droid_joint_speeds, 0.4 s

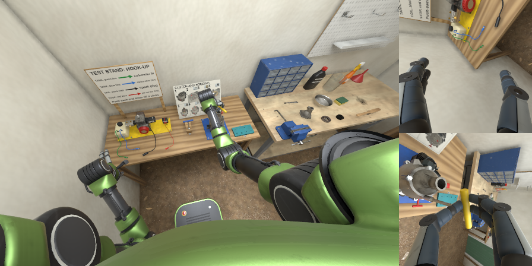R joints -6 28 78 -14 -100 66, 694 -285 1142, 38 -73 -57, 26 -51 82, 7, tips 0 -12 144, 12 12 146, -12 13 146. L joints 26 -15 134 0 -109 0, 425 386 1147, 69 33 -65, -58 -28 -76, 126, tips 0 75 145, 12 -74 147, -12 -74 147. Torso joints 842. Base. Head -12 58. Camera 100 -13 1834, 52 -11 -85, -21 -98 0

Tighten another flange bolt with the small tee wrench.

[0.01, 0.46, -0.80, -0.01, 0.09, 0.98, 1.00, 0.000, -0.016, 0.011, 0.000, 0.012, 0.007, 0.000, 0.012, 0.005, 0.01, -0.01, 0.01, 0.00, 0.00, -0.01, 0.00, 0.000, 0.000, 0.000, 0.000, 0.000, 0.000, 0.000, 0.000, 0.000, 0.000, 0.000, 0.000, 0.000, 0.00, 0.00]
